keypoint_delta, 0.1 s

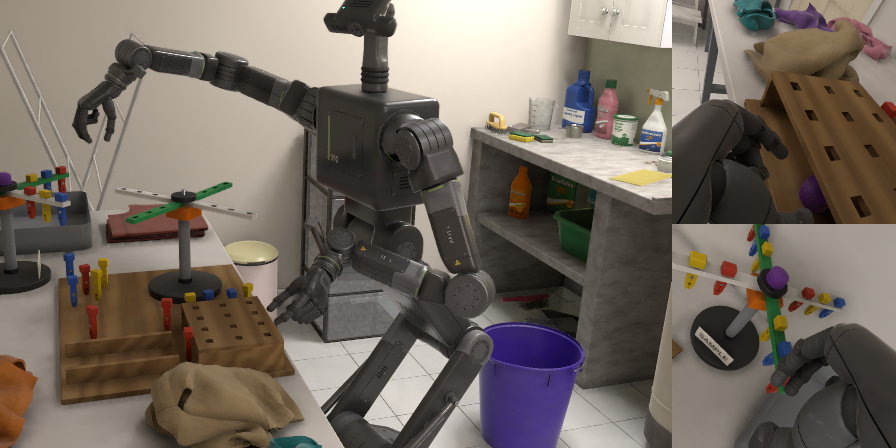R -579 417 1943, 0 100 0, -85 0 -52, 31, tips 15 24 124, 23 69 125, 6 69 125, -10 40 66, -21 39 60. L -98 683 1510, -80 54 -26, -32 0 95, 31, tips 15 -15 124, 15 -78 126, 6 -44 75, -10 -40 67, -22 -39 59. Base. Camera 1542, 1 30 95, 100 -4 0

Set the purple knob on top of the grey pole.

R500500500500500500500500500t500499500i501499500m500500500r500500500l500500500 L499500499499501500499500500t501500500i500500500m500500500r500500500l500500500 B500500500
